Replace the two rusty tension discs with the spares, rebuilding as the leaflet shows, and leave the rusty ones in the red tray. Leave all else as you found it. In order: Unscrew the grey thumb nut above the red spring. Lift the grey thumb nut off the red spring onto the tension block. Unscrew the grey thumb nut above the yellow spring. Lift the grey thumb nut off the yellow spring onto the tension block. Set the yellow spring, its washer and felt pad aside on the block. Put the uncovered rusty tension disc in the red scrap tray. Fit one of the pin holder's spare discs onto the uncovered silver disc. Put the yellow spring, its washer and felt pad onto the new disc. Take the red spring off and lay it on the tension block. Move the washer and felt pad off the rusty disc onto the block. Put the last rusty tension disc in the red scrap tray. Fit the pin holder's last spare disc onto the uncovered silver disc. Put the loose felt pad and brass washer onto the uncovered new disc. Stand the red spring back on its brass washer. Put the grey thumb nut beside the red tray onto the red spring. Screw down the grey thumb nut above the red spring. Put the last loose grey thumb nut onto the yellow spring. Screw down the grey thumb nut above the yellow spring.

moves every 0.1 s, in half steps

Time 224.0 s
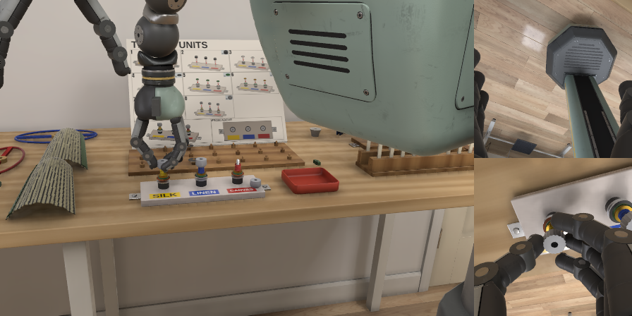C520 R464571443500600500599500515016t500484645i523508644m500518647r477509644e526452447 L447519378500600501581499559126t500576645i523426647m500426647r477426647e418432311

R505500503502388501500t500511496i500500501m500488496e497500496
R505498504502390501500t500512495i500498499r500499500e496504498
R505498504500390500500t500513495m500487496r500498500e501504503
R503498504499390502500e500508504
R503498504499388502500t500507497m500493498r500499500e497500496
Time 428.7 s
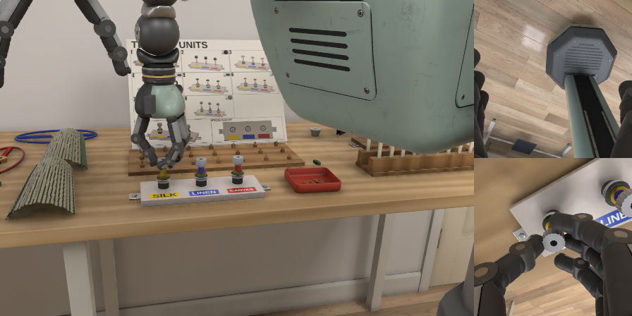C520 R464570443500600500596500470015t500484644i523507644m500517647r477507644e531469457 L447519378500600501581499559126t500576645i523426647m500426647r477426647e418431311

R501498503500616500500e501520503
R501500503500616500500e495498496
R502500501500616500500e495498496
R502498501498616499500e498504499
R502498501498614499500e498502499
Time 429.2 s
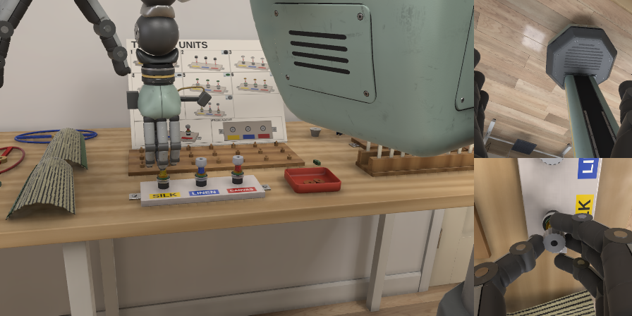C520 R464570443500600500516500401015t500484644i523507644m500517647r477507644e532471457 L447519378500600501581499559126t500576645i523426647m500426647r477426647e418432311

R502500501500614500500e498504499
R502498501500614500500e495500496
R502498501500616500500t500512495m500484495e498504499
R502500501500616500500e498506499
R502500501500616500500e500498500
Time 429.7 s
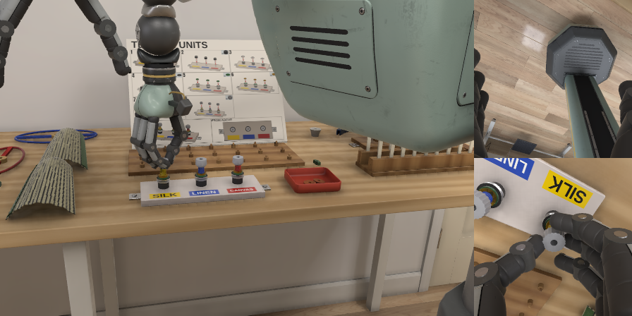C520 R464570444500600500420500440015t500484644i523507644m500517647r477507644e532471458 L447519378500600501581499559126t500576645i523426647m500426647r477426647e418431311

R502500501500616500500e500502500
R502498501500618500500e500504500
R502498501500616500500t500506498m500492498e498510499
R502500501500614500500t500501500m500501500
R502500501500590500500t500501500i500501500r500501500e500516500
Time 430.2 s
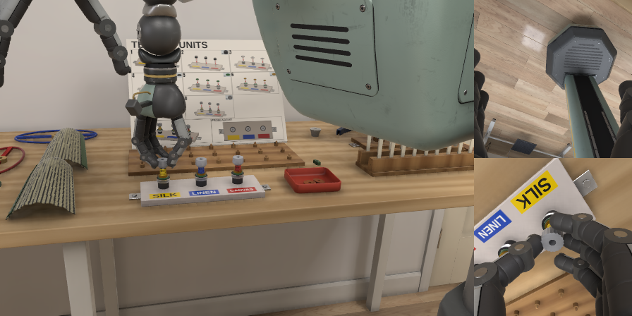C520 R465570444500600500410500544016t500482645i523507644m500516647r477507644e533473459 L447519378500600501581499559126t500576645i523426647m500426647r477426647e418431311

R502500501500542500500t500501499m500502500
R499498497499484502500t500500499i500502500r500502500e493482492
R497498496499426502500t500500499i500502500m500502500r500502500
R499498497499394502500t500496500i500506501m500505500r500506501
R501498498502386501500t500494500i500512502m500506500r500511502
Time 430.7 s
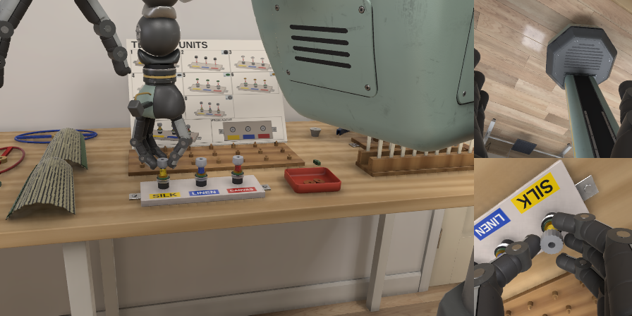C520 R465570444500600499401500516022t500479645i523509644m500519647r477510644e531469457 L447519378500600501581499559126t500576645i523426647m500426647r477426647e418431311

R503498499502388501500t500493499i500512502m500504499r500511502
R505498498500384500500t500496500i500509502r500509502
R505500498499384502500t500499500i500505501e492468485
R503498499499382502500i500503501r500503501
R503498499500384500500t500501500
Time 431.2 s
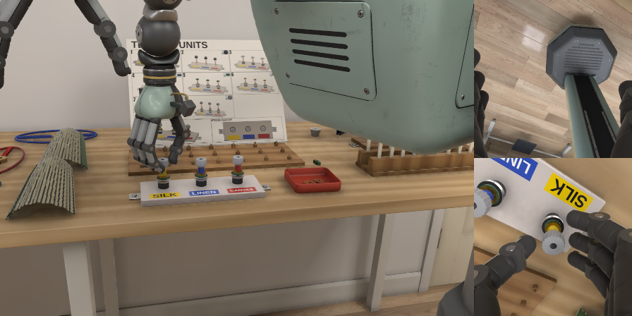C520 R465570444500600500441500420031t500474645i523522646m500523647r477522647e529460454 L447519378500600501581499559126t500576645i523426647m500426647r477426647e418432311

R503498499500382500500e485466475
R503498499499382502500r500501500
R503498499501384503500
R504500500501386503500
R504498500499388502500
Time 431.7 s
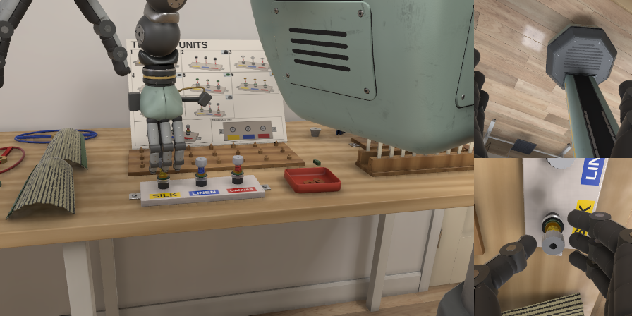C520 R465570444500600500546500411031t500475645i523522647m500523647r477523647e526452448 L447519378500600501581499559126t500576645i523426647m500426647r477426647e418431311

R503496499499388502500e492488485
R503498499500390500500e495502496
R503498499502388501500e498504499
R503498499501386503500e498502499
R503498499499388502500e498502499
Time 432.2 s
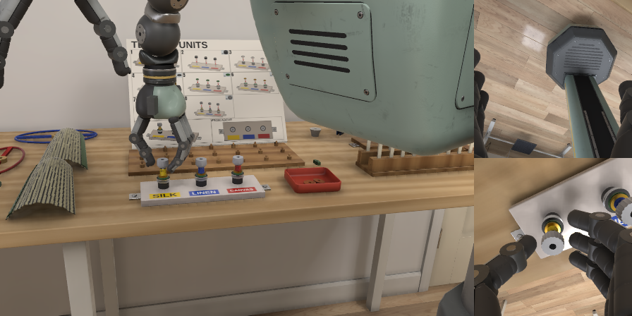C520 R465570444500600500600500497031t500475645i523522647m500523647r477523647e526450446 L447519378500600501581499559126t500576645i523426647m500426647r477426647e418432311

R503498499499388502500e499504502
R503500499499390502500e497506501
R502500501500388500500e497508501
R503498499502386501500e497500496
R503498499501388503500e496496494
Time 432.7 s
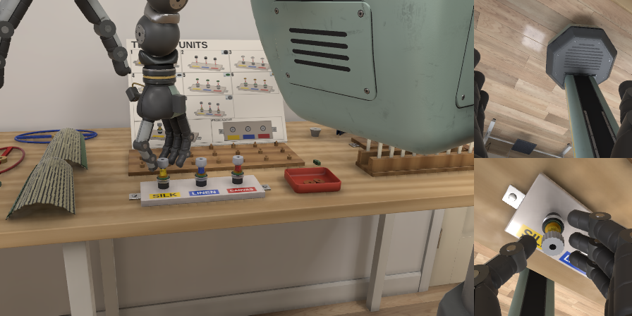C520 R465570444500600500551500586031t500475645i523522647m500523647r477523647e525450446 L447519378500600501581499559126t500576645i523426647m500426647r477426647e418431311

R503498499499388502500i500499500m500499500r500499500e497500496
R503498499500386500500t500504500i500495500m500496500r500495500
R502498501500386500500t500507500m500492500
R504498500499422502500t500510500i500495500m500495500r500495500
R503498499499470502500t500504500i500495500m500495500r500495500
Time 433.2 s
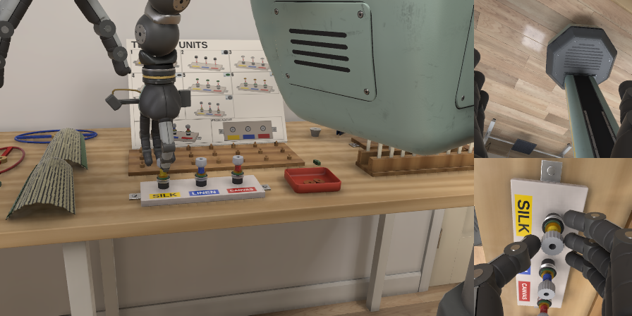C520 R465570443500600500458500591020t500480645i523518647m500518647r477519647e524446441 L447519378500600501581499559126t500576645i523426647m500426647r477426647e418432311

Rt500504500i500495500m500499500r500495500
Rt500503499i500498499m500497499r500498499
R502498501500504500500t500510496i500497498m500494498r500497498e501508507
R502498501500540500500t500515493i500495497m500491497r500495497e511528529
R502498501500586500500r500495498e519544544
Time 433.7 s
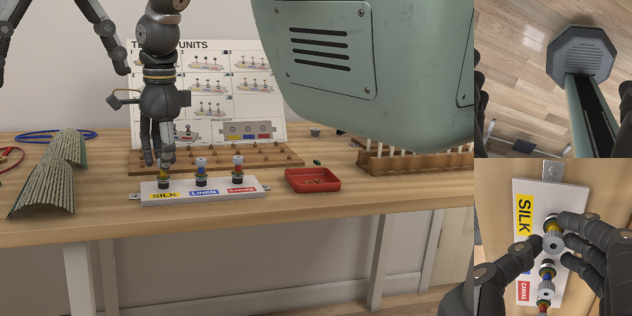C520 R465570443500600500466500594016t500483644i523512645m500518647r477513645e525448444 L447519378500600501581499559126t500576645i523426647m500426647r477426647e418431311

R502498501500612500500t500514494i500496499m500490497r500495499e519552544
R501496503501616498500
R501496503501616498500t500513495m500489497
R503498504500618500500i500499500
R503498504500618500500t500513495i500499500m500488496
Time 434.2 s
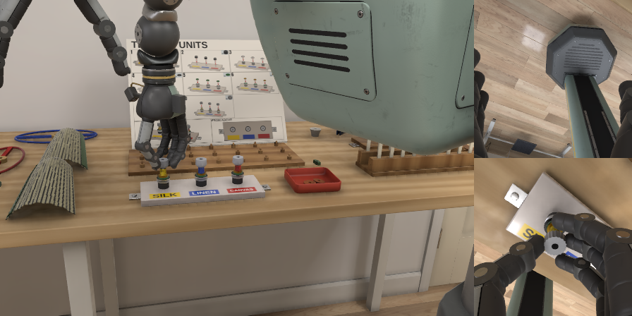C520 R464570443500600500567501574016t500484644i523508644m500518647r477508644e529459453 L447519378500600501581499559126t500576645i523426647m500426647r477426647e418432311

R503496504501618498500m500487496
R504496502501618498500t500513495i500499500
R505498503500616500500r500499500e508530512
R505498503500616500500
R504498500500616500500i500499500m500486496
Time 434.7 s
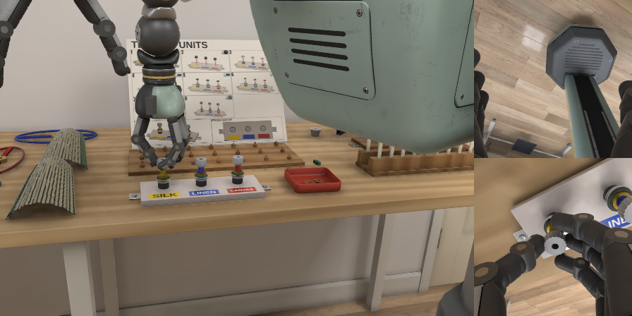C520 R464570443500600500596500473016t500485644i523507644m500518647r477507644e531468457 L447519378500600501581499559126t500576645i523426647m500426647r477426647e418431311

R504498500500616500500e504530506
R504498500498616499500e498508499
R505498498498616499500e498502499
R504498497501616498500e496506498
R504498497501616498500t500511496m500486495e498504499
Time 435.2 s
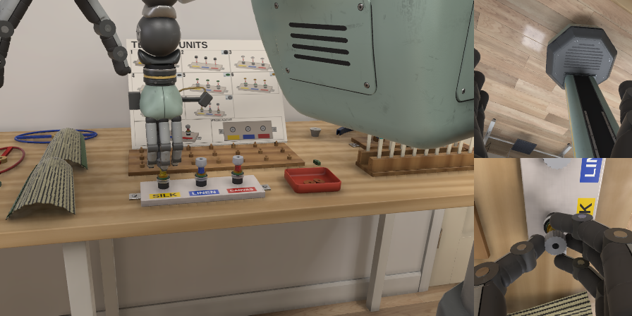C520 R465570444500600500520500402016t500485644i523507644m500519648r477507644e532472458 L447519378500600501581499559126t500576645i523426647m500426647r477426647e418431311

R502498496500616500500i500501500e495498496
R501498498500614500500r500501500e498498499
R501498498500616500500t500510496i500501501m500487496e498500499
R501498498498616499500r500501501e498502499
R501498498498616499500e498504499
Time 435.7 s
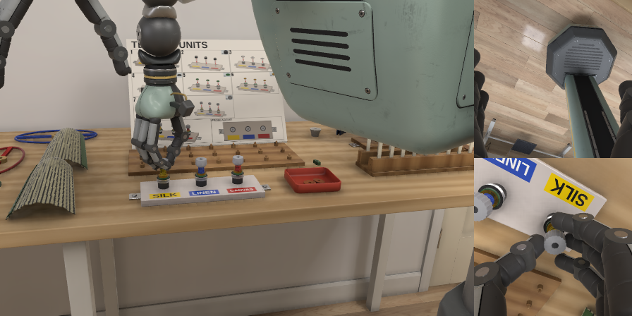C520 R465570444500600500421500438016t500484645i523508645m500518647r477508644e532472458 L447519378500600501581499559126t500576645i523426647m500426647r477426647e418431311

R498498499500616500500e498502499
R498498499500614500500t500508497m500490497e498504499
R498498499500616500500t500504499m500496499e498502499
R499498502500614500500t500501500m500501500
R499498502500578500500t500500499i500501500r500501500e501510503
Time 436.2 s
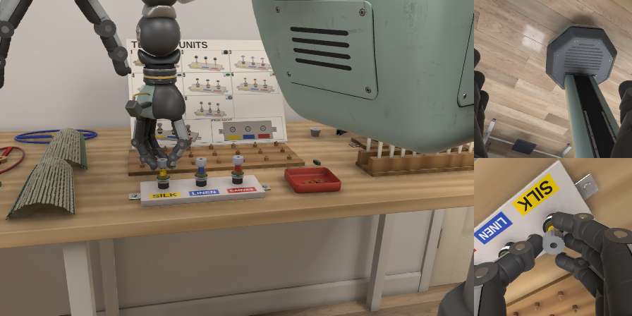C520 R465570443500600500409500542017t500482645i523508645m500518647r477508645e532473458 L447519378500600501581499559126t500576645i523426647m500426647r477426647e418431311

Rt500500499i500502500m500502500
R500498500502468501500m500502500r500502500e498498499
R501498498501416503500t500500499i500503500m500503500r500503500
R503498499501390503500t500496500i500508501m500506500r500509501
R502498501502384501500t500493499i500511501m500505499r500511501
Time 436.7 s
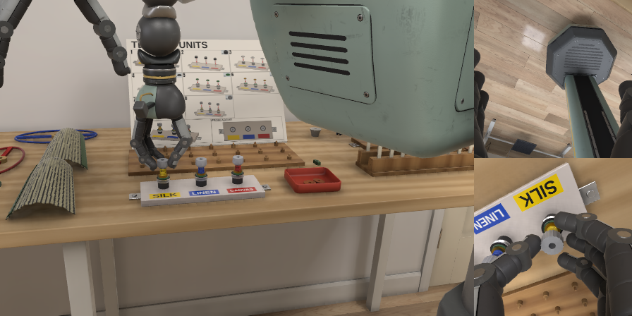C520 R465570443499600500400500505024t500479645i523512645m500522648r477512645e532471458 L447519378500600501581499559126t500576645i523426647m500426647r477426647e418432311

R502500501502380501500t500493499i500510501m500502499r500510501e487466485
R503500499500382500500t500497500i500507501
R504498500500382500500m500499500
R503498499499384502500t500501501r500502501
R503498499499382502500e489464482
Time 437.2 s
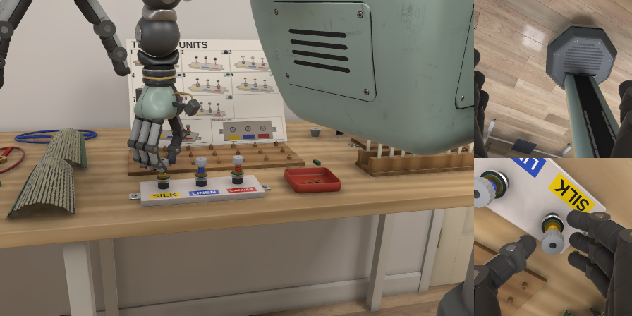C520 R464570444500600500452500412031t500474645i523522646m500524647r477522646e530463455 L447519378500600501581499559126t500576645i523426647m500426647r477426647e418432311

R504498500500382500500t500501500i500501500
R503498499502382501500
R503498499499382502500
R503498499499382502500e486470474
R503498499499384502500
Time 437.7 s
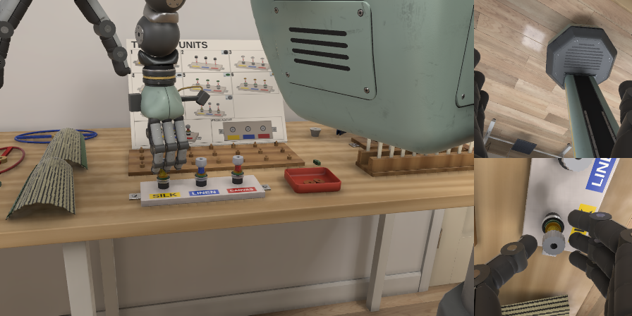C520 R464570444500600500559500419030t500475645i523523646m500523647r477523647e527453448 L447519378500600501581499559126t500576645i523426647m500426647r477426647e418431311

R504498500499386502500e492482483
R504498500501386503500e496494494
R503498499501388503500e497500496
R503498499500388500500e497502496
R503498499500390500500e496504498
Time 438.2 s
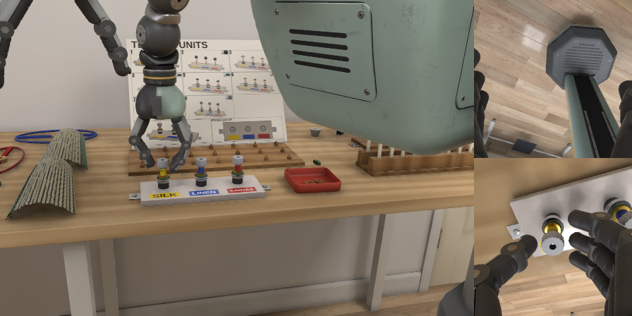C520 R465570444500600500599500514030t500475645i523523646m500523647r477523647e525450446 L447519378500600501581499559126t500576645i523426647m500426647r477426647e418432311

R503498499499388502500e498502499
R503498499501386503500e498502499
R503498499501388503500e498502499
R502498501499388502500e499504502
R502498501500388500500e497506501
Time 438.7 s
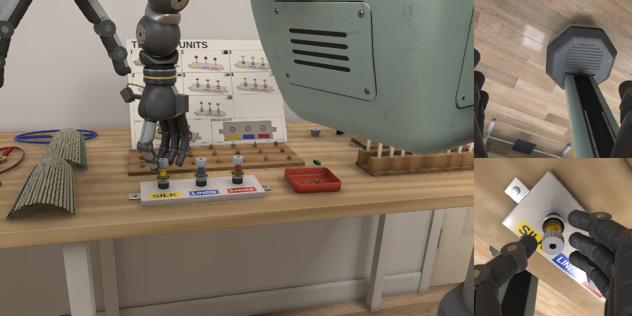C520 R465570444500600500536500593030t500475645i523523646m500523647r477523647e526450446 L447519378500600501581499559126t500576645i523426647m500426647r477426647e418431311

R503498499500388500500t500502500i500498500m500497500r500497500
R503500499499384502500t500505500i500495500m500495500r500494500
R504498500501398503500i500491500m500495500
R504498497500444500500t500505500i500496500m500495500r500494500
R503498499500484500500t500505500i500495500m500495500r500494500
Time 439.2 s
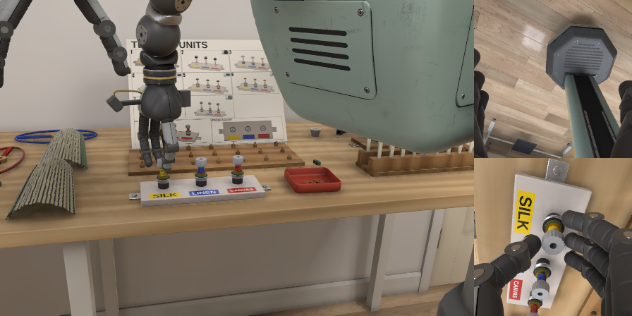C520 R465570443500600500450500586021t500480645i523516646m500519647r477517647e523446441 L447519378500600501581499559126t500576645i523426647m500426647r477426647e418431311

Rt500505500i500497500m500499500
Rt500501499i500499500m500498499r500499499
R502498501500516500500t500507497i500498499m500495498r500497498e507518519
R502498501500560500500t500512495i500495498m500491497r500495498e515536538
R502498501500600500500t500515494i500494498m500491497r500494498
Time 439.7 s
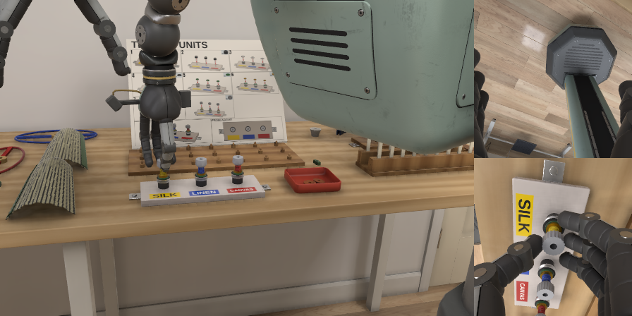C520 R465570443500600500467500594017t500483644i523513646m500518647r477512645e525449445 L447519378500600501581499559126t500576645i523426647m500426647r477426647e418431311

R502498501500614500500t500515494i500494498m500490497r500494498e518550542
R501498503500618500500m500489497
R503498504500620500500m500488496
R503498504501616498500m500487496
R503498504501618498500i500499500r500499500
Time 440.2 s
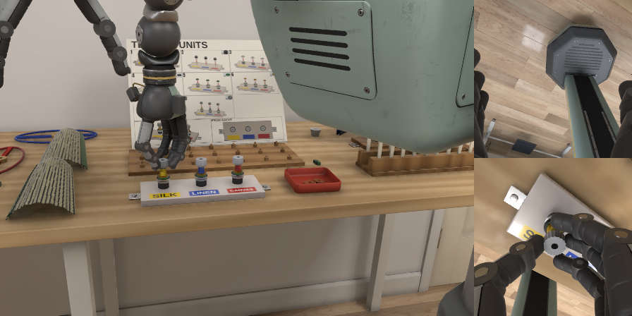C520 R464570443500600500569500572016t500484644i523507644m500518647r477506644e529460454 L447519378500600501581499559126t500576645i523426647m500426647r477426647e418431311

R504498502501618498500
R505498503500616500500
R504498502500612500500e507524510
R504498502500616500500
R504498500498618499500
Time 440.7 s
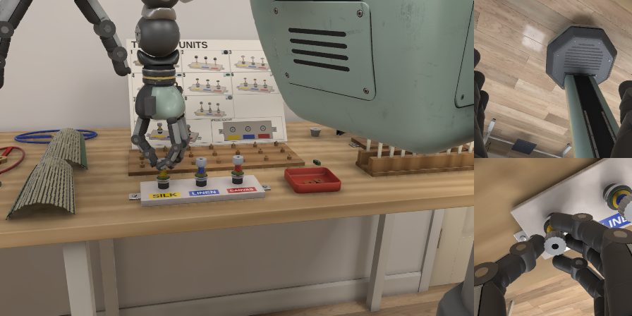C520 R464571444500600500595500470016t500485644i523507644m500518647r477505644e531469457 L447519378500600501581499559126t500576645i523426647m500426647r477426647e418431311

R504498500498614499500
R504498500501612498500t500512495e499514502
R504498497501610498500e496500498
R504498497500612500500t500511496e497502496
R504498497500612500500e500496500
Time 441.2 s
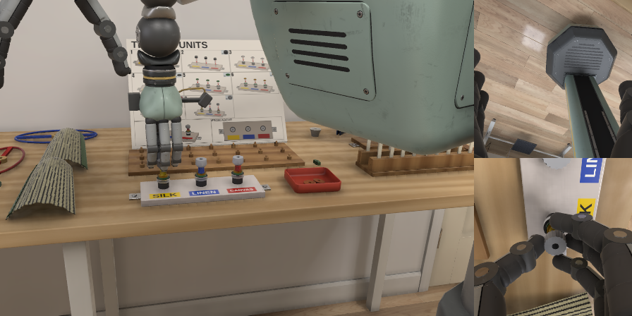C520 R465571444500600500519500402016t500485644i523507644m500518647r477505644e532473458 L447519378500600501581499559126t500576645i523426647m500426647r477426647e418432311

R501496498500610500500e498496499
R501498498498612499500e496502498
R501498498498612499500t500510496i500501500m500487496r500501500e498502499
R501498498500614500500t500509497i500501501m500488496r500501501e498504499
R499498497500614500500e498502499
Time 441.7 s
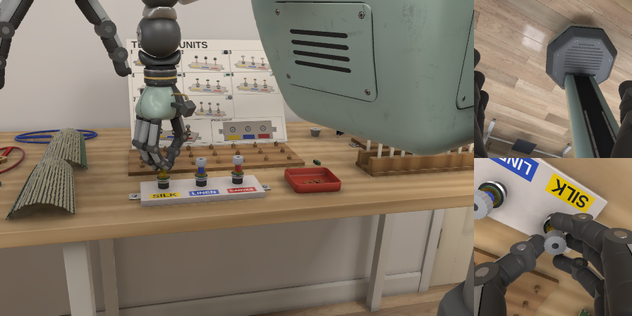C520 R465571444500600500424500435016t500484645i523507644m500518647r477506644e532473458 L447519378500600501581499559126t500576645i523426647m500426647r477426647e418432311

R498498499500612500500e498500499
R500498500500610500500i500501500r500501500e498500499
R500498500500610500500t500505498m500495498e498500499
R499498502500612500500t500501500i500499500m500500501r500499500e498502499
R499498502500590500500t500499500i500501500m500501500r500501500
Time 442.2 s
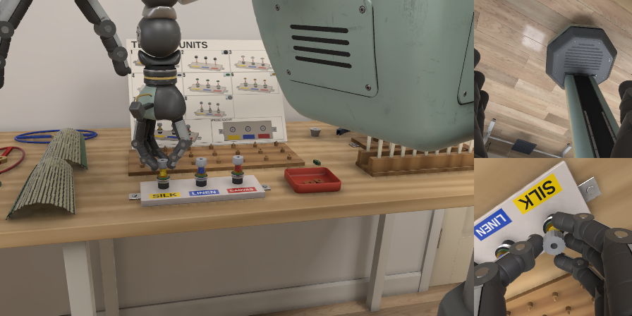C520 R465571443500600500407500535017t500483645i523508645m500518647r477507644e532473458 L447519378500600501581499559126t500576645i523426647m500426647r477426647e418431311

R499498502500546500500m500501500
R500500500500492500500t500500499i500502500m500501499r500502500
R501500498501434503500t500500499i500502500m500502500r500502500
R501498498501398503500t500497499i500506500m500505500r500506500
R502498501502384501500t500493499i500511501m500507500r500512501
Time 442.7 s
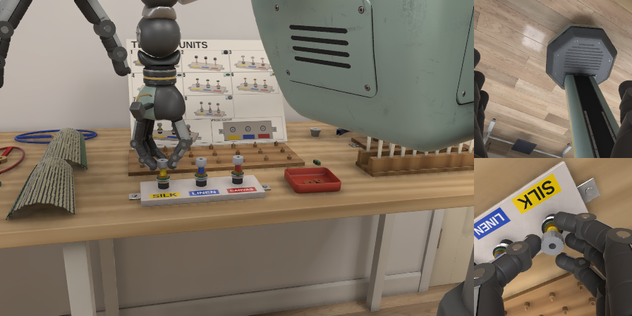C520 R465571443500600500401500512023t500480645i523511645m500520647r477509644e532471458 L447519378500600501581499559126t500576645i523426647m500426647r477426647e418431311

R502498501500384500500t500493500i500511502m500504500r500512502
R503498499499382502500t500496500i500508502m500501500r500509502
R504498500499382502500t500499500i500505501r500505501e492468488
R504498500502382501500t500501500m500499499
R503498499502382501500r500502500e489466482
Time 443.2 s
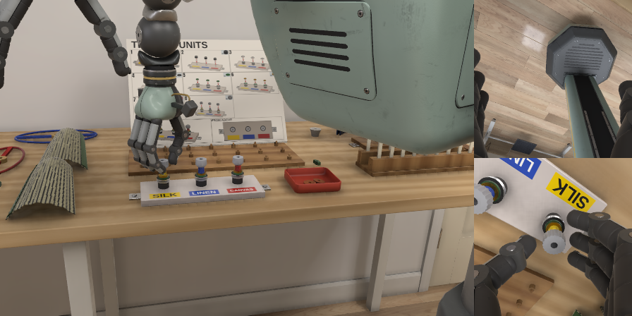C520 R465571444500600500445500417031t500474645i523522647m500524647r477522646e530463455 L447519378500600501581499559126t500576645i523426647m500426647r477426647e418432311

R503498499500382500500
R503498499499384502500e488466479
R503498499499382502500
R504498500499382502500
R504500497500384500500
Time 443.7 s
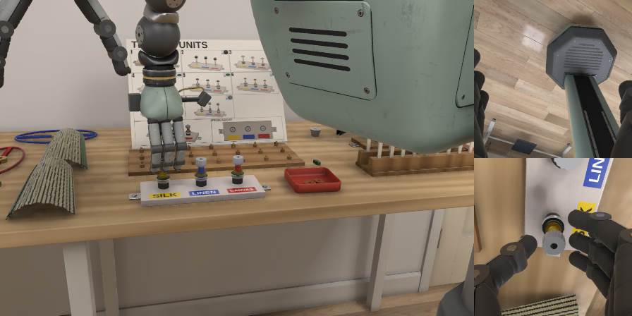C520 R465571444500600500551500414030t500475645i523523647m500523646r477523646e527454449 L447519378500600501581499559126t500576645i523426647m500426647r477426647e418431311

R503498499501384503500
R503498499501384503500e493486486
R503498499499388502500e497500496
R503498499500390500500e497500496
R502498501502390501500e495500496
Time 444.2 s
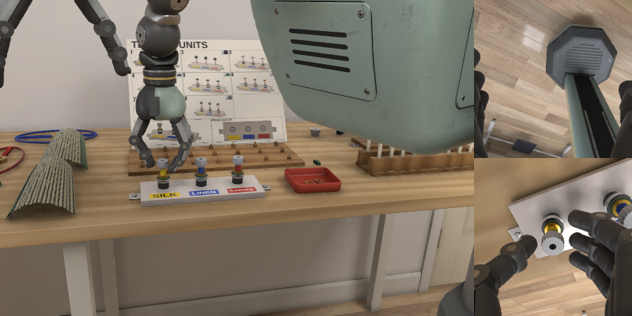C520 R465571444500600500600500504030t500475645i523523647m500523646r477523646e525450446 L447519378500600501581499559126t500576645i523426647m500426647r477426647e418431311

R503498499499386502500e498502499
R503498499499388502500e499506502
R502498501501390503500e501504503
R503498499501388503500e498502499
R503498499500388500500e496504498
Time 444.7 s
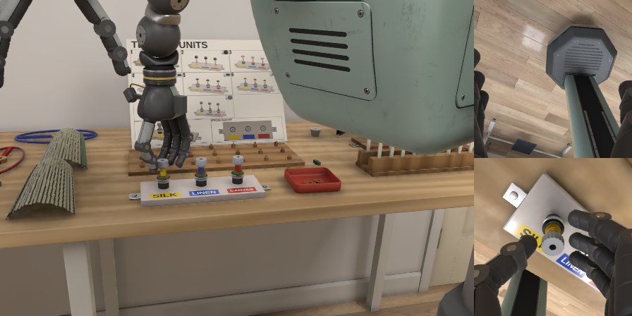C520 R464571444499600500545500589030t500475645i523523647m500523646r477523646e526450446 L447519378500600501581499559126t500576645i523426647m500426647r477426647e418431311

R503498499500386500500i500499500r500499500e495502496
R503500499499388502500t500504500i500495500m500496500r500496500
R504498500499388502500t500508500m500493500r500492500
R504498500500422500500t500507500i500495500m500490500r500495500
R503498499502468501500i500495500m500496500r500495500
